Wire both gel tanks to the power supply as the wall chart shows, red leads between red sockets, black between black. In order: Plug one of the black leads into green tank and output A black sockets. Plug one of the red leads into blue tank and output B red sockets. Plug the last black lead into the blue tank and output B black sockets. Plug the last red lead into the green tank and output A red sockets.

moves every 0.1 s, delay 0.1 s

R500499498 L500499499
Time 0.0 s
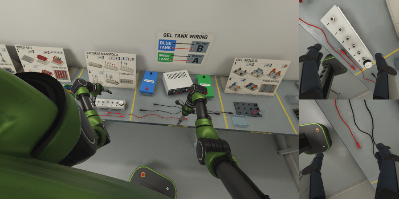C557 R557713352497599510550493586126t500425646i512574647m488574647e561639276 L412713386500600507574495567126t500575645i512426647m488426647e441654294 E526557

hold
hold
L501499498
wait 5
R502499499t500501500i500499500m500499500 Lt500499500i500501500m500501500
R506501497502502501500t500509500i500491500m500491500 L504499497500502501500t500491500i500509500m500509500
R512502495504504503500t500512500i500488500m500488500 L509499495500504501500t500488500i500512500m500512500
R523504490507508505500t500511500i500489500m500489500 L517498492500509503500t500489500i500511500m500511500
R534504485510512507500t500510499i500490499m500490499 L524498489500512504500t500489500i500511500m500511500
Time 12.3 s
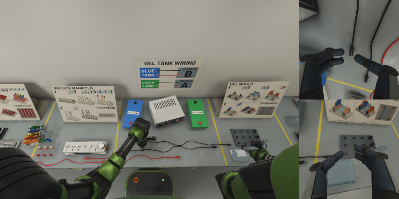C557 R656718306518569570597476498026t500478645i512521647m488521647e580656249 L489736316501597525496525403021t500520630i512481631m488481631e447659246 E500557

hold
L499503499497500500500
L499506500494500500500
L499511501489500500500
L500514501486500500500
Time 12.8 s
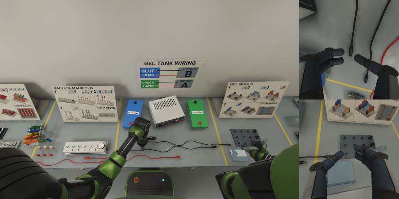C557 R656718306518569570597476498026t500478645i512521647m488521647e580656249 L489738316501598519496519402021t500520630i512481631m488481631e448659249 E500557

L500516502485500500500
L500517502485500500500
L499517501489500500500
L499517500493500500500
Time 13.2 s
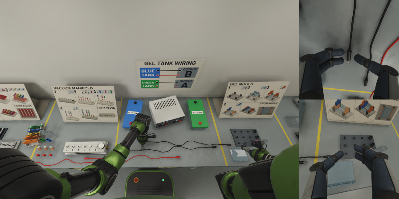C557 R655718306518569570597476498026t500478645i512521647m488521647e580656249 L490744316500600503496503400021t500520630i512481631m488481631e453658259 E500557

L499513499
L499509499
L499504499
hold
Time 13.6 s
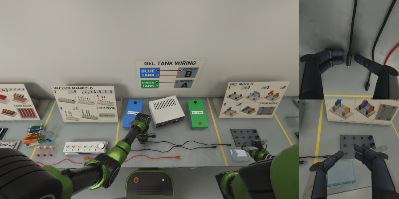C557 R655718306518569570597476498026t500478645i512521647m488521647e580656249 L490747316500600500496500400021t500520629i512481631m488481631e454657263 E500557

hold
hold
Lt500496500i500505500m500505500
L499502499500500500500
Lt500496501i500505500m500505500
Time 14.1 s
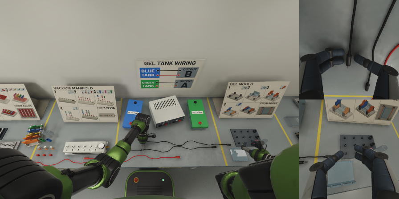C557 R655718306518569570597476498026t500478645i512521647m488521647e580656249 L489747316500600500496500400015t500517629i512484631m488484631e454657263 E500557

Lt500496501i500505500m500505500
Lt500496501i500505500m500505500
Lt500496501i500505500m500505500
Lt500501501i500505500m500500499
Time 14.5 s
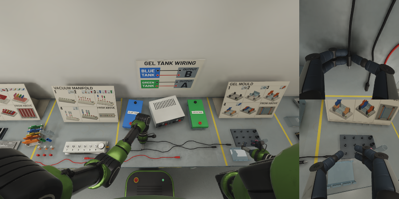C557 R655718306518569570597476498026t500478645i512521647m488521647e580656249 L490747316500600500496500400007t500513629i512489631m488489631e455657263 E500557

Lt500499500i500501499m500501499
Lt500497498i500503498m500504498
hold
hold
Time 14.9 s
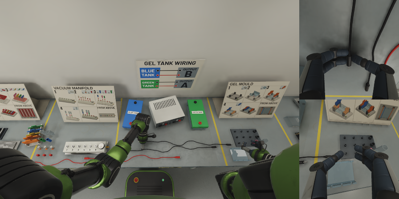C557 R655718306518569570597476498026t500478645i512521647m488521647e580656249 L490748316500600500496500400006t500513628i512490631m488489631e455657263 E500557

hold
L499498499
L499495499
L499490499
L499485499
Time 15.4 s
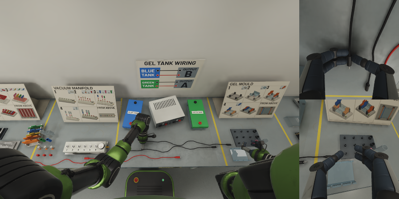C557 R655718306518569570597476498026t500478645i512521647m488521647e580656249 L489747316500600500496500400006t500513628i512490631m488489631e454657262 E500557

L499482498
L500480499
L500485499
hold
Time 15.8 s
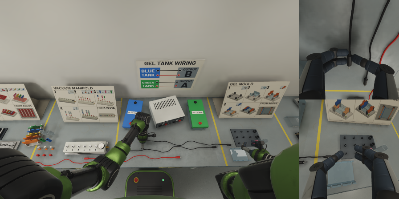C557 R655718306518569570597476498026t500478645i512521647m488521647e580656249 L490741316500600500496500400006t500513628i512490631m488489631e453658260 E500557

hold
hold
hold
hold
L499498499502500499500t500495498i500503498m500504498
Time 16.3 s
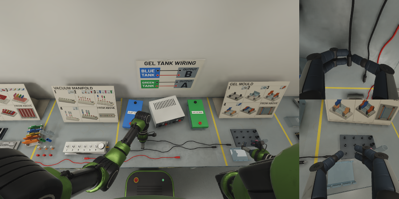C557 R655718306518569570597476498026t500478645i512521647m488521647e580656249 L490740316500600500496500400006t500513628i512490631m488489631e453658260 E500557

L499496499505500499500t500492496i500506497m500507497
L498493498510500499500t500489494i500508495m500509495
L499490498514500499500
L501487498515501498500i500508495
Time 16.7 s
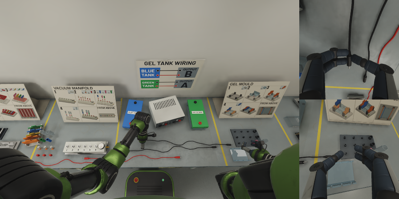C557 R655718306518569570597476498026t500478645i512521647m488521647e580656249 L490739316501600506496506400004t500511628i512491630m488490631e451659254 E500557

L504484501515502495500
L511480506512503491500
L518477511507505486500
L525474516503507482500
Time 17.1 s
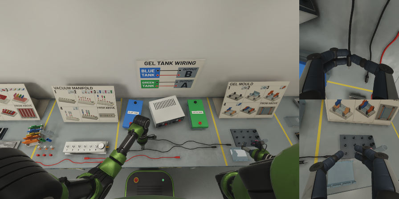C557 R656718306518569570597476498026t500478645i512521647m488521647e580656249 L492734317507597522495522403004t500511628i512491630m488490631e447659248 E500557

L529471520501509479500
L531468522502511478500
L531466523503512478500
L531464523505513479500
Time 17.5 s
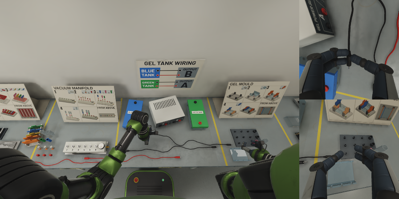C557 R656719306518569570597476498026t500478645i512521647m488521647e580656249 L502724324531592522490526404004t500511628i512491630m488490631e449659252 E500557

L531462524506514480500
L531460524507514481500
L532458524509515482500
L533458524510515483500
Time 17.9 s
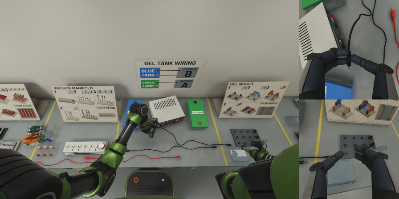C557 R656718306518569570597476498026t500478645i512521647m488521647e580656249 L513712332554581521482535408004t500511628i512491630m488490631e451658258 E500557

L534458523511516484500
L535457523513516486500
L536457522514516487500
L538458520515516489500
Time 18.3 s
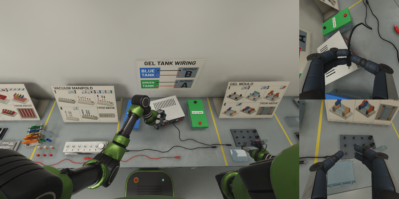C557 R655718306518569570597476498026t500478645i512521647m488521647e580656249 L525698340571568519474550418004t500511628i512491630m488490631e455656266 E500557

L540459519516516490500
L542460517517516492500
L544461516518516493500
L546462514519515495500
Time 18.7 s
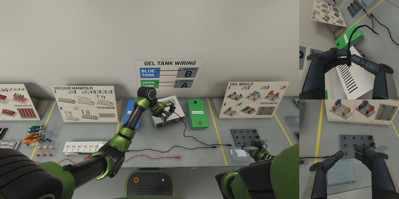C557 R655718306518569570597476498026t500478645i512521647m488521647e580656249 L539684346581557516466567434004t500511628i512491630m488490631e461653274 E500557

L547464513519515496500
L549465511520514497500
L550466509521514498500
L551466507522512499500
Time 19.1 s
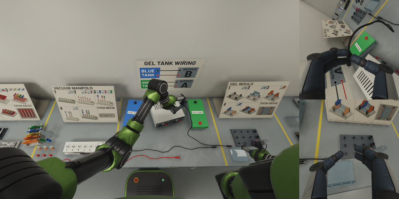C557 R655718305518569570597476498026t500478645i512521647m488521647e580656249 L555673351586550514460581456004t500511628i512491630m488490631e469648280 E500557

L551467506522512499500
L551467504522511500500
L550468503523510500500
L549468502523509501500
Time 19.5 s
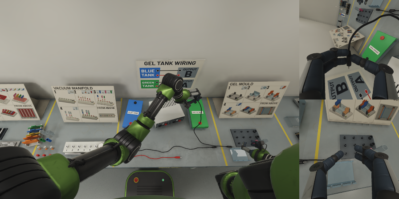C557 R655718305518569570597476498026t500478645i512521647m488521647e579656249 L572662353588546514456588483004t500511628i512491630m488490631e479643284 E500557

L548468501523508501500
L548468499523508501500
L546468498524508501500
L544468497524507500500
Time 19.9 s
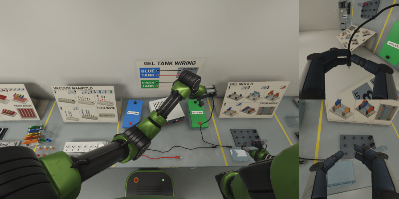C557 R655718305518569570597476498026t500478645i512521647m488521647e579656249 L588652354589543516455588511004t500511628i512491630m488490631e488637285 E500557

L542468497524507500500
L541467497524506500500
L539467497524506500500
L537466496525506500500
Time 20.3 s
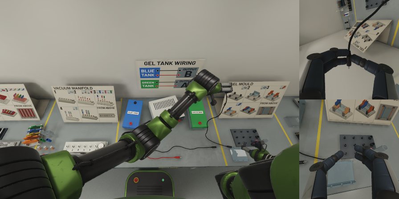C557 R655718305518569570597476498026t500478645i512521647m488521647e579656249 L602642354590539520456582538004t500511628i512491630m488490631e497632284 E500557

L535467495525505500500
L533467495525505500500
L531467495524505500500
L528468494524506501500
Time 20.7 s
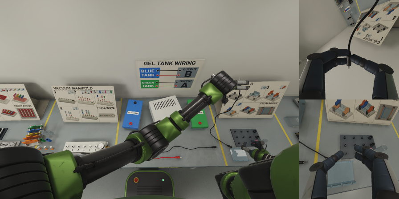C557 R655718305518569570597476498026t500478645i512521647m488521647e579656249 L614631353591533525459567561004t500511628i512491630m488490631e503628282 E500557

L526468495524505501500
L524468494523505500500
L520467495521504500500
L515464496516504500500
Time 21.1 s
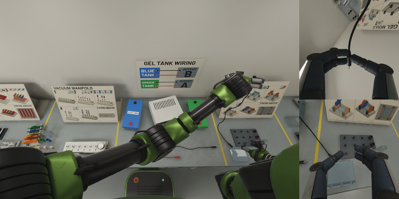C557 R655718306518569570597476498026t500478645i512521647m488521647e579656249 L623621352592527527463548579004t500511628i512491630m488490631e508624281 E500557

L509462497511502500500
L504458498
L501457498
L499457499
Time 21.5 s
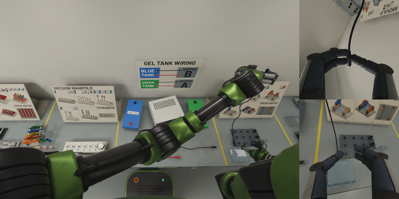C557 R655718306518569570597476498026t500478645i512521647m488521647e579656249 L627609352593524528465538585004t500511628i512491630m488490631e511620281 E500557

L498460498501500500500
L498467498
L498476498
L499485498
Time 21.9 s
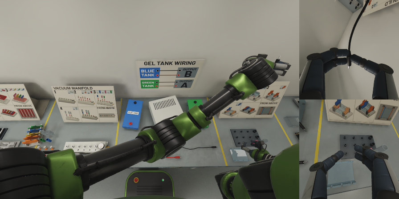C557 R655718306518569570597476498026t500478645i512521647m488521647e579656249 L627597352593524528464537586004t500511628i512491630m488490631e514615283 E500557

hold
hold
hold
L498499499
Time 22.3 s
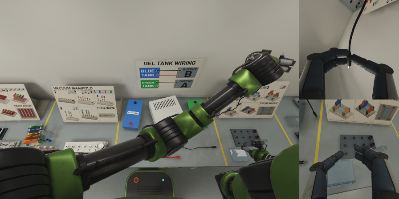C557 R655718306518569570597476498026t500478645i512521647m488521647e579656249 L627594352593524528464537586004t500511628i512491630m488490631e514615283 E500557

hold
hold
hold
hold
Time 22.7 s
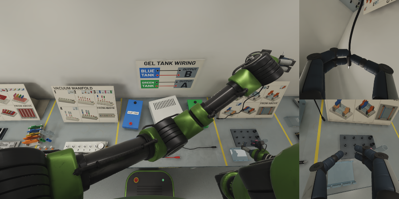C557 R655718306518569570597476498026t500478645i512521647m488521647e579656249 L627594352593524528465537586004t500511628i512491630m488490631e514615283 E500557

L497499498
hold
hold
hold
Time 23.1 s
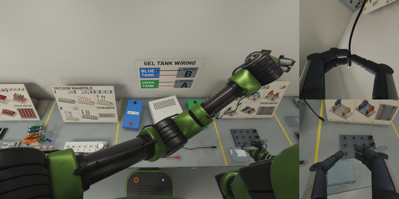C557 R655718306518569570597476498026t500478645i512521647m488521647e579656249 L627594352593524528465537586004t500511628i512491630m488490631e514615283 E500557

hold
hold
hold
hold
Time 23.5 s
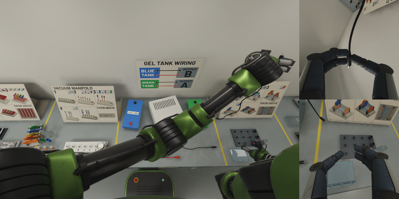C557 R655718306518569570597476498026t500478645i512521647m488521647e579656249 L627594352593524528464537586004t500511628i512491630m488490631e514615283 E500557

hold
hold
hold
hold
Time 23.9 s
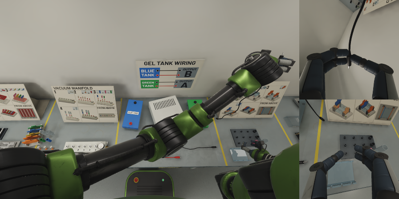C557 R655718306518569570597476498026t500478645i512521647m488521647e579656249 L627594352593524528464537586004t500511628i512491630m488490631e514615283 E500557

hold
hold
hold
hold
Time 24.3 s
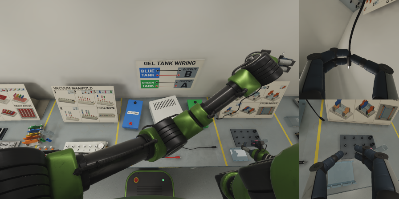C557 R655718306518569570597476498026t500478645i512521647m488521647e579656249 L627594352593524528464537586004t500511628i512491630m488490631e514615283 E500557

hold
R498499500501500499500 L497498502
R496500503 L495498506
R490503511503498498500 L493499512
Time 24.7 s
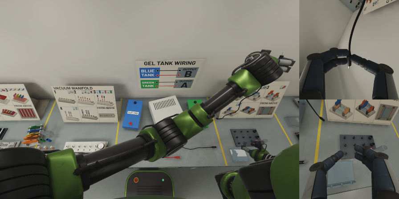C557 R655718306519568571597476498026t500478645i512521647m488521647e578656249 L626594352593524528464537586004t500511628i512491630m488490631e514615283 E500557

R483507519505496496500 L490499517
R475510527507494495500 L489500521
R471512533508493493500 L488499522
R469512535508493493500 L488499522
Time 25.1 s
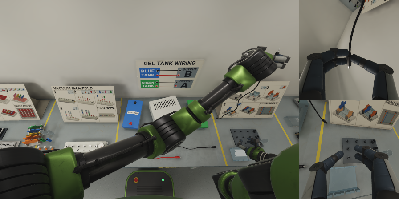C557 R650721312518564575596472501026t500478645i512521647m488521647e575657249 L624594358593524528465537586004t500511628i512491630m488490631e512614287 E500557

R468512536508493492500 L488499522
R468512535508493492500 L489499522
R468511535508493491500 L489499522
R468511535507493491500 L488499523
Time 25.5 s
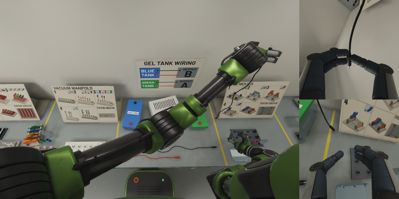C557 R640725324517555582593463505026t500478645i512521647m488521647e570658250 L621594365593524528465537586004t500511628i512491630m488490631e511612290 E500557

R467511535507493491500 L488499522
R467511535507493491500 L488500522
R467510533506494491500 L490499519
R473508527505495492500 L492499514
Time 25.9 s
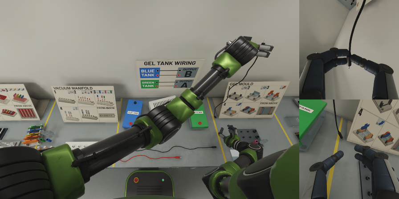C557 R629729336516547587588453509026t500478645i512521647m488521647e567658251 L618595373593524528465537586004t500511628i512491630m488490631e509611294 E500557

R479505520504496493500 L494499509
R488503511
hold
R497499501
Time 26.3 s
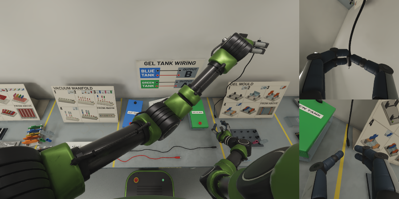C557 R623731343515542589584447511026t500478645i512521647m488521647e566659251 L616595376593524528465537586004t500511628i512491630m488490631e509610295 E500557

hold
hold
hold
hold
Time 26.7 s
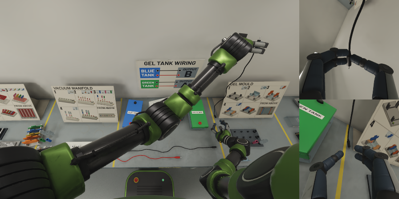C557 R623731343515542589584447511026t500478645i512521647m488521647e566659251 L616595377593524528465537586004t500511628i512491630m488490631e509610296 E500557

hold
hold
hold
R499498499
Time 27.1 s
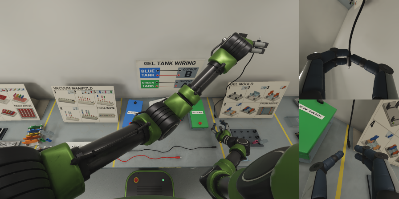C557 R623731343515542589584447511026t500478645i512521647m488521647e566659251 L616595377593524528464537586004t500511628i512491630m488490631e509610296 E500557

hold
hold
hold
hold
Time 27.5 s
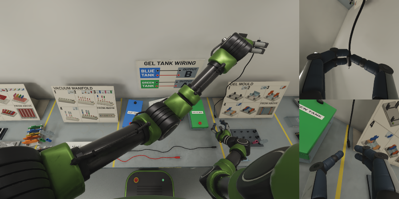C557 R623731343515542589584447511026t500478645i512521647m488521647e566659251 L616595377593524528465537586004t500511628i512491630m488490631e509610296 E500557

hold
hold
hold
R499500499500499500500
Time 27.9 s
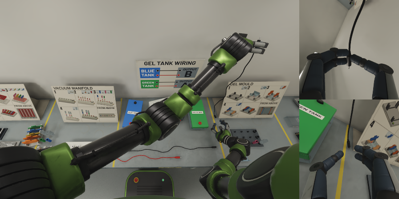C557 R623731343515542589584447511026t500478645i512521647m488521647e566659251 L616595377593524528464537586004t500511628i512491630m488490631e509610296 E500557

L498499499
R499500499
hold
hold
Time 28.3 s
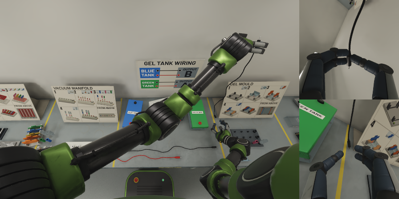C557 R623731343514542590584447512026t500478645i512521647m488521647e566659251 L616595377593524528464537586004t500511628i512491630m488490631e509610296 E500557

hold
hold
L499500499
R499499500 L499501499
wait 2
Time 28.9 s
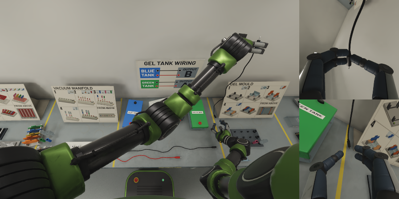C557 R623731344514542590584447512026t500478645i512521647m488521647e566659251 L616595377593524528465537586004t500511628i512491630m488490631e509610296 E500557

hold
L498499498
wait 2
L498498498
R499498499 L498497498
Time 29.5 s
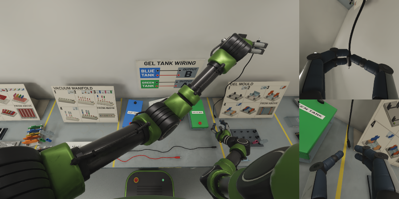C557 R623731344514542590584447512026t500478645i512521647m488521647e566659251 L616595377593524528464537586004t500511628i512491630m488490631e509610296 E500557

R499498498500501501500
hold
hold
L499498498
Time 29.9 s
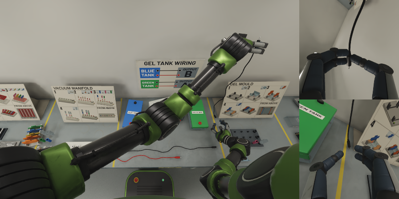C557 R623731343514542589584448511026t500478645i512521647m488521647e566659251 L616595377593524528464537586004t500511628i512491630m488490631e509610296 E500557

hold
hold
hold
L498499498
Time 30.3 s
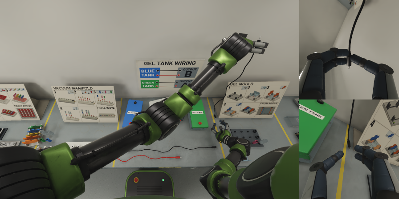C557 R623731343515542589585448511026t500478645i512521647m488521647e566659251 L616595377593524528465537586004t500511628i512491630m488490631e509610296 E500557

hold
hold
R500499499500500499500
hold
R500499499500499499500
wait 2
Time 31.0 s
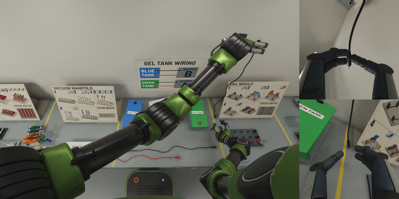C557 R623731343514542589584447511026t500478645i512521647m488521647e566659251 L616595377593524528465537586004t500511628i512491630m488490631e509610295 E500557

hold
L499498500
L501498502
L503498505
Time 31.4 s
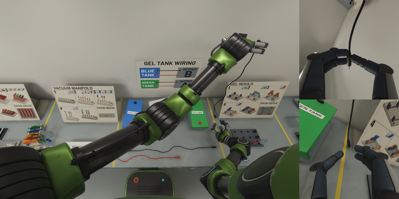C557 R623731343514542589584447512026t500478645i512521647m488521647e566659251 L616595377593524528465537586004t500511628i512491630m488490631e509610296 E500557

L505499507
L506499509
L506499509
L505499508
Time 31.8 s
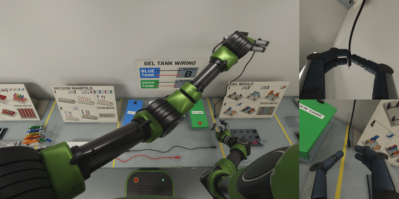C557 R623731343514542589584447512026t500478645i512521647m488521647e566658251 L619595380593524528465537586004t500511628i512491630m488490631e510606297 E500557

L503498505
L501498502
hold
L499498499
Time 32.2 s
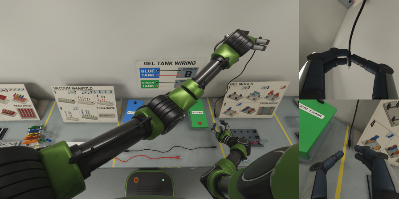C557 R623731343514542589584447512026t500478645i512521647m488521647e566659251 L620595382593524528465537586004t500511628i512491630m488490631e511603298 E500557

hold
hold
hold
hold
